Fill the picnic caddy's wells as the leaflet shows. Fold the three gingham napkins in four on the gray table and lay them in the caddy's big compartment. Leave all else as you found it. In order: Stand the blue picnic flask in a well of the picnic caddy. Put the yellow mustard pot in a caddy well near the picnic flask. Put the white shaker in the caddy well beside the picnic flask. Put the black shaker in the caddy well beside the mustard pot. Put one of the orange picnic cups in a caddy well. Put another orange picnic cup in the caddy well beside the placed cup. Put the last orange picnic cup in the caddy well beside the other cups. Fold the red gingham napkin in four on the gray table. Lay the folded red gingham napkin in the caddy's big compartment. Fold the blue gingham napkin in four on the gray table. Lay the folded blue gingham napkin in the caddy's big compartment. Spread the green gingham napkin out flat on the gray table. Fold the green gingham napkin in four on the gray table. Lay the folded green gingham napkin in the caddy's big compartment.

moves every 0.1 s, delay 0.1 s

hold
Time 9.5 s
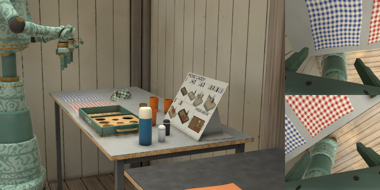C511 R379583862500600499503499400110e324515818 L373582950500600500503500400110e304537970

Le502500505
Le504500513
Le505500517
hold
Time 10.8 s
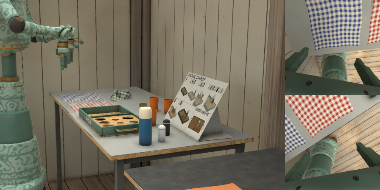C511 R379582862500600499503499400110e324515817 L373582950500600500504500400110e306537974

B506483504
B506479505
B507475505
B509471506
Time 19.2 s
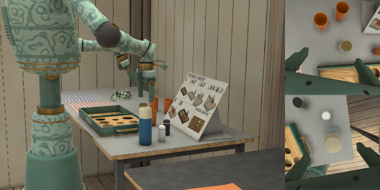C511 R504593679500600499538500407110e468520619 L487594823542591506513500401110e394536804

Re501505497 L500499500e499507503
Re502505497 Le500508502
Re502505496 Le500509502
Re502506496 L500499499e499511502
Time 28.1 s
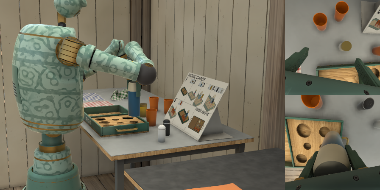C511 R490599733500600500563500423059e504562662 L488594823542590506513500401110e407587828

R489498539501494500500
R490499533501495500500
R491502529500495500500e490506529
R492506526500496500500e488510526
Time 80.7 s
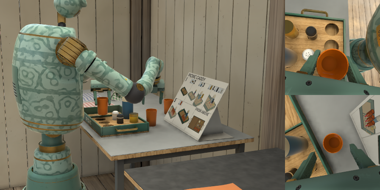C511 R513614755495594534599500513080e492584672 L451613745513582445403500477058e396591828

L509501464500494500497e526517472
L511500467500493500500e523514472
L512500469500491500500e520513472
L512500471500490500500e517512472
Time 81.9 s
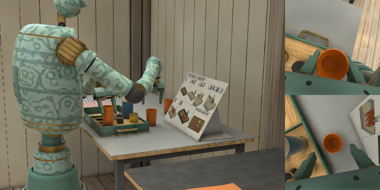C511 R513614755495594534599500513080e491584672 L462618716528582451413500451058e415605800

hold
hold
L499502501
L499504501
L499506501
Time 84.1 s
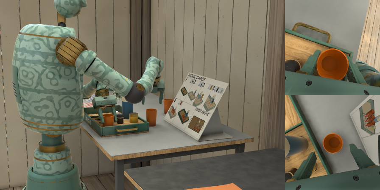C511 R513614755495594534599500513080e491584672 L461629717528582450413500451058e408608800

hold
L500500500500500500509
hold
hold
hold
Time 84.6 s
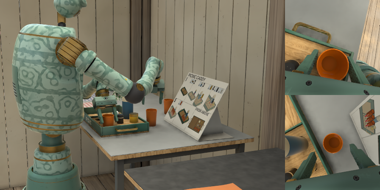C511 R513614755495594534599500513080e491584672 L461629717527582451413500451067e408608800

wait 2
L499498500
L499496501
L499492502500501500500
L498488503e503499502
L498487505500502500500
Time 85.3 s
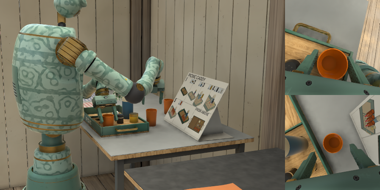C511 R513614755495594534599500513080e491584672 L461627717527582450412500452067e409607801

L497486505500503500500
L498489505
L498495502
hold
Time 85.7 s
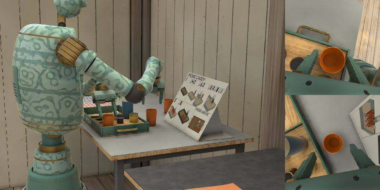C511 R513614755495594534599500513080e492584672 L460622719526582450411500454067e410606803

hold
hold
L498495505499503500500
L495490512499505500503
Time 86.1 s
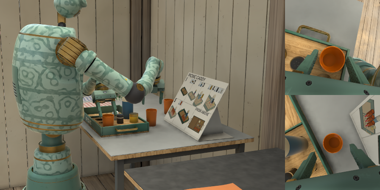C511 R513614755495594534599500513080e492584672 L460621719525582449411500455067e410606803

L492488518499507499500
L490489521498509499504
L490491523498509499500
L490493525498508500503
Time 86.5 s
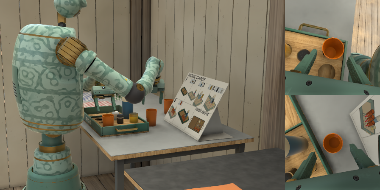C511 R513614755495594534599500513080e492584672 L456617727520581445406500465072e409601812

L490495527498507500500e480488524
L491497530498506500500
L492498534498505499500
L494498538498505499504
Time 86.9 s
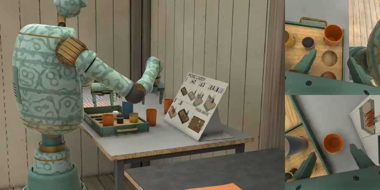C511 R513614755495594534599500513080e492584672 L452615740515579441403500474075e400596823

L496498539498505500500
L497499539498504500500
L499499537499503500500
L501499533499502500500
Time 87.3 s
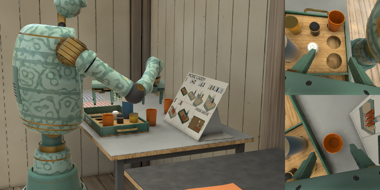C511 R513614755495594534599500513080e492584672 L450614756512577438402500481079e389586833

L505498531499499500500e485487509
L508499529499497500500
L510499529499494500500
L513499530499491499500
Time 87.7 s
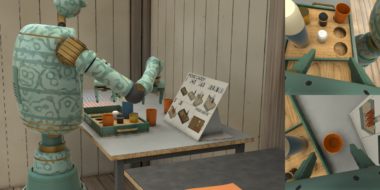C511 R513614755495594534599500513080e492584672 L453614770513576437402499479079e382579838

L516498530500488499500
L518498530500486500500
L520499529500484500500
L522499528499483500500
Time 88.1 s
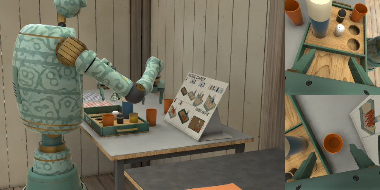C511 R513614755495594534599500513080e492584672 L460613783525576440408500461079e378575840

L523499526499482499500
L524499524500482499500
L524499520500483500500
L525499517500484500500
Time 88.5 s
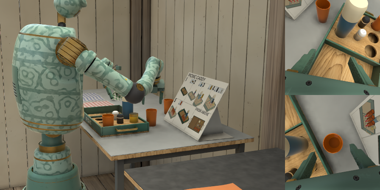C511 R513614755495594534599500513080e492584672 L470613794540575447421499439079e377574841

L525499515500484499500
L525499513500484499500
L525500512500484499500
L525500513501484499500
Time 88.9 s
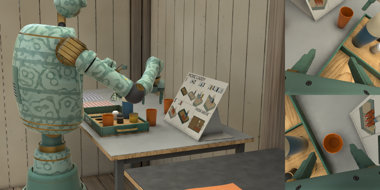C511 R513614755495594534599500513080e492584672 L481613800552574457437499422079e381576840

L525500513500484500500e513512493
L525500512500483500500
L525500512500483499500
L525500513500483499500
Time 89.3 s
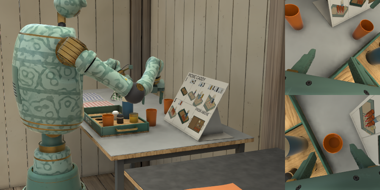C511 R513614755495594534599500513080e492584672 L492613806561574471458499409079e387581837

L524500513501484500500
L524501513501484500500
L525501513500483499500
L525501512500483499500
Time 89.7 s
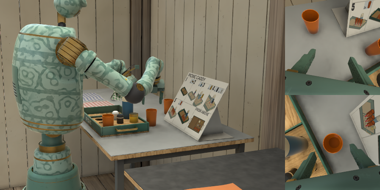C511 R513614755495594534599500513080e492584672 L502613812566574487481499402079e395584834

L526501512501484500500
L526501513501485500500
L528502513500485500500
L529503513500484500500
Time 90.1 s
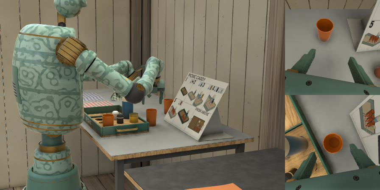C511 R513614755495594534599500513080e492584672 L514614818568574503504499400079e405588828

L531505511501483500500
L531507510501484500500
L530508509501488500500
L527509509501492500500
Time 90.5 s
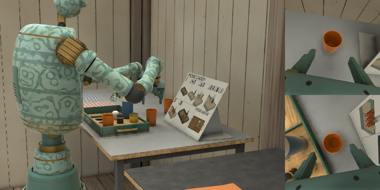C511 R513614755495594534599500513080e492584672 L529617823565574519529500404079e422589818

L526512509500495500500
L524516508
L522519507
L520521507501501499500
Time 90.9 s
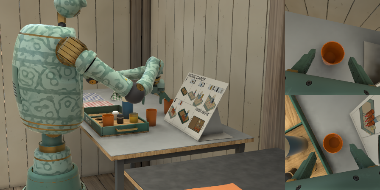C511 R513614755495594534599500513080e492584672 L538623826563574522533499406079e430586814

L516518505
L511513504
L505506502
hold
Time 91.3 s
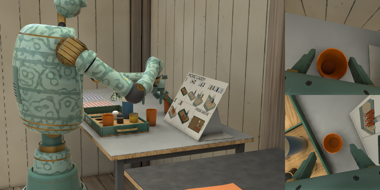C511 R513614755495594534599500513080e492584672 L545630829564574522533500406079e437583809

L499500500500500500500
L499500500500500500497
hold
L499499500500500500497
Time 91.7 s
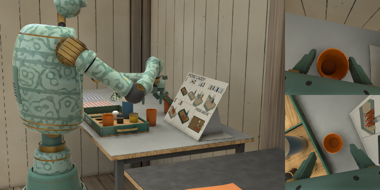C511 R513614755495594534599500513080e492584672 L544630829564573522533500405076e437583808

L499499500
L499499500500500500497
hold
L500500500500500500497
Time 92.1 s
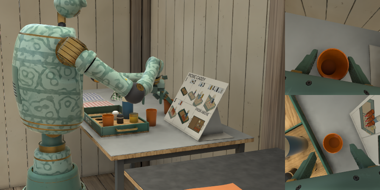C511 R513614755495594534599500513080e492584672 L544630829564573522533500405070e437583808

hold
L500499499500500500497
hold
L499499500500500500497
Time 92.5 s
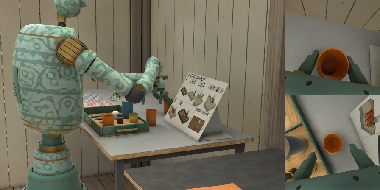C511 R513614755495594534599500513080e492584672 L544630829564574522533500406064e437583808

hold
L499499500500500500497
hold
L500500500500500500497
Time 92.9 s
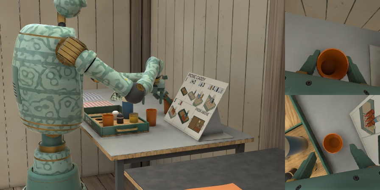C511 R513614755495594534599500513080e492584672 L544630829564574522533500406058e437583808

L500500500
L500499499500500500497
L500499499500500500497
L500499500500500500497
L499499500500500500497
L499499500500500500497
L499498500500500500497
L498490499500500500497
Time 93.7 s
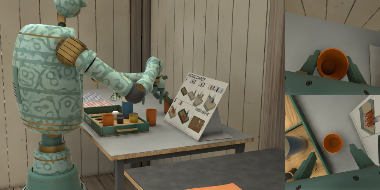C511 R513614755495594534599500513080e492584672 L544630829564574522533500406058e437583808

L496481498500501500497
L494474497500501500497
L491472496500502500497
L486477495500503500497
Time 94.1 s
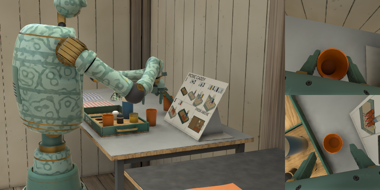C511 R513614755495594534599500513080e492584672 L543623828564574521532500405058e435583811

L480484493500506500497
L473488491500509500497
L467489489500512500497
L462490488499515500497e463504526
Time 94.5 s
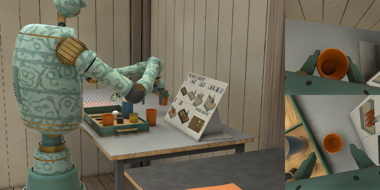C511 R513614755495594534599500513080e492584672 L533614824566574515522500402058e423587819

L460492486499516500497
L461495485500516500497
L463496485500516500497
L467498485499516500497
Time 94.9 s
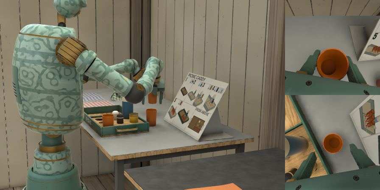C511 R513614755495594534599500513080e492584672 L519612819568573502502500400058e411587827

L470499486499516500497
L472500486499515500497
L473500486499515500497
L473500487500516500500
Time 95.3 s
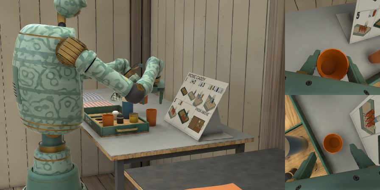C511 R513614755495594534599500513080e492584672 L506611813567573486480500402058e399585832

L474499487500516500497
L474499487500516501497
L474500487499517501500
L475500487499517500497
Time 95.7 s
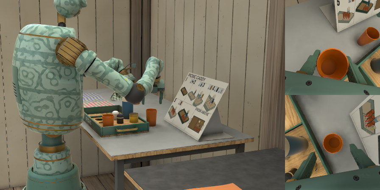C511 R513614755495594534599500513080e492584672 L494611807561574472458500409058e390581836

L475500487500516500497
L475499487500516500500
L475499487500516500500
L475500488500515500500
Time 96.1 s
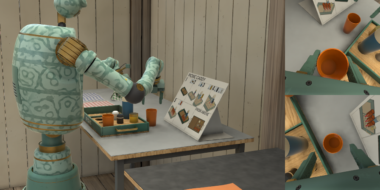C511 R513614755495594534599500513080e492584672 L484611802553574458437500422058e384578839

L475500488499515500500
L476500486499515500500
L476499485500516500500
L476500483500517501500
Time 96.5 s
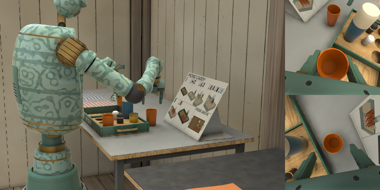C511 R513614755495594534599500513080e492584672 L473611796542573447422500438058e379575840

L477500481500517501500
L478500479500517500497
L479500478500517500500
L480501477500517500500
